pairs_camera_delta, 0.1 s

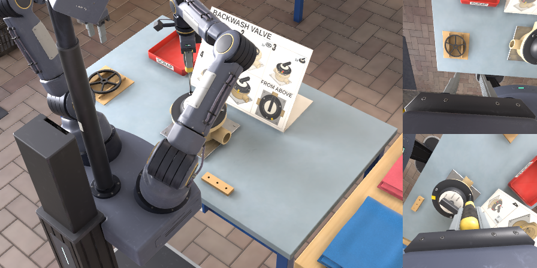R -41 -241 1993, 5 69 73, -9 -72 69, 29. L -344 -326 2019, 5 68 73, 76 45 -47, 46. Base. Camera 1540, -5 -68 -73

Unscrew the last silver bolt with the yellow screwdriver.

R: position x=+0 y=+0 z=+2 rotation rx=-1.1 ry=-21.2 rz=-22.6 grip=-29 | L: position x=+0 y=+0 z=+0 | base forward=+0 left=+0 turn_left=+0.0
